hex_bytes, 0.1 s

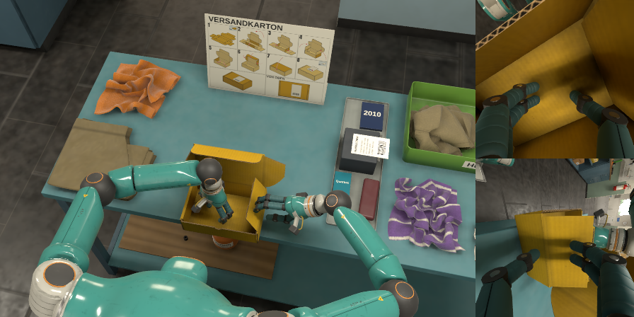R 12 1387 700, -82 54 19, -53 -84 12, 46, tips 0 -32 145, 12 31 146, -12 31 146. L -138 1467 748, 0 100 0, -71 0 70, 46, tips 0 32 145, 12 -32 147, -12 -31 146. Base. Camera 2287, -4 84 54, 100 5 0

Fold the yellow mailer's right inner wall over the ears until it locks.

7FA80A8458CF80B7F9A208008008008008008008008008008008008008008008008EF800800800800800800800800800800800800
